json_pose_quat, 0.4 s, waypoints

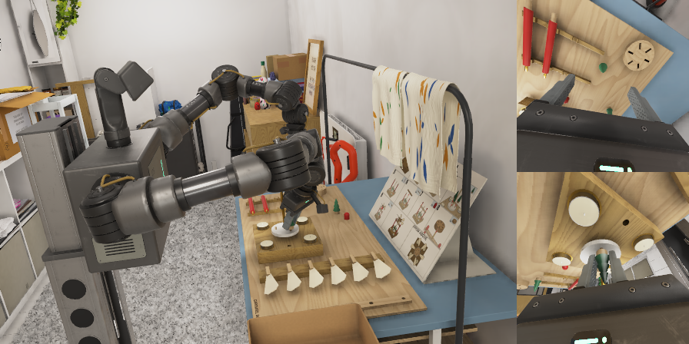R 482 43 832, -31 32 -89, -70 -71 -1, 23. L 575 384 881, 0 0 -100, 98 22 0, 96. Base. Camera 349 -1137 1407, 5 95 -32, 99 -8 -11
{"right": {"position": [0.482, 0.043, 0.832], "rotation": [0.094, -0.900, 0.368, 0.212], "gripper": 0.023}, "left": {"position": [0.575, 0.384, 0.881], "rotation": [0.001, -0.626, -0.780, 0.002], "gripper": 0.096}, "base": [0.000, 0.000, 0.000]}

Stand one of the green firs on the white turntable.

{"right": {"position": [0.482, 0.043, 0.823], "rotation": [0.094, -0.900, 0.369, 0.211], "gripper": 0.013}, "left": {"rotation": [0.000, -0.626, -0.780, 0.002]}}
